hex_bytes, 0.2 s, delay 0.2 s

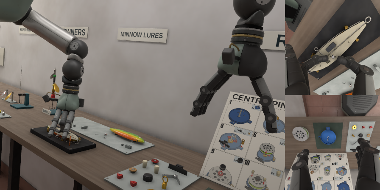R 200 85 498, 0 100 0, -82 0 57, 126, tips 0 -75 145, 23 74 147, 0 74 147, -23 74 147. L -252 292 886, -1 100 -6, -2 6 100, 20, tips 0 20 129, 23 -101 131, 0 -18 131, -23 -100 132. Base. Camera 324, 2 13 99, 99 -13 0

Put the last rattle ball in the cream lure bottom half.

8008008008008008000008008008008008008008008008008008008007DB80872A8008007C6D748008008008008158158008008008007F57F4800800800
